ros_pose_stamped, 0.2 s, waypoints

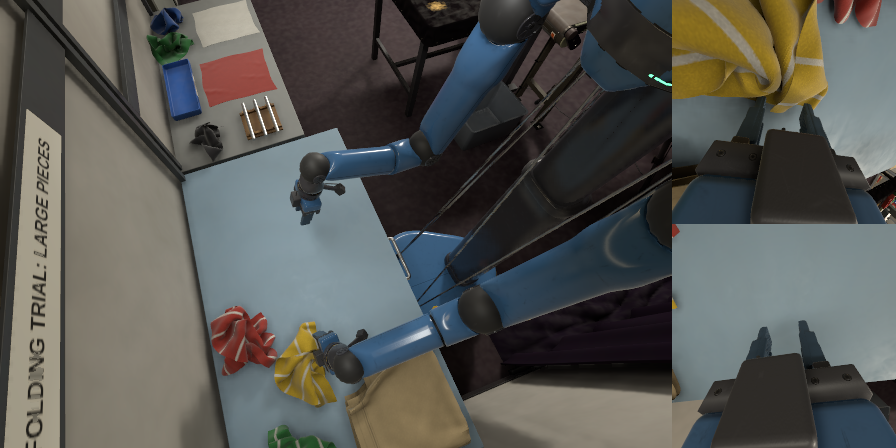R 540 -217 960, 27 1 -96, 0 -100 -1, 41. L 614 143 830, 26 -36 -90, 0 -93 37, 50. Base. Camera 556 224 1826, -10 -39 -91, -94 34 -4
right_pose: {position: {x: 0.5402, y: -0.2167, z: 0.9603}, orientation: {x: -0.990, y: 0.001, z: -0.138, w: 0.003}}
right_gripper: {position: 0.0411}
left_pose: {position: {x: 0.6144, y: 0.1432, z: 0.8304}, orientation: {x: 0.973, y: 0.025, z: 0.128, w: 0.189}}
left_gripper: {position: 0.0501}
base: {forward: 0.0000, left: 0.0000, turn_left: 0.000}

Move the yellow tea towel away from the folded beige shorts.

right_pose: {position: {x: 0.5401, y: -0.2166, z: 0.9603}, orientation: {x: -0.990, y: 0.001, z: -0.139, w: 0.003}}
left_pose: {position: {x: 0.6149, y: 0.1427, z: 0.8276}, orientation: {x: 0.973, y: 0.025, z: 0.128, w: 0.189}}
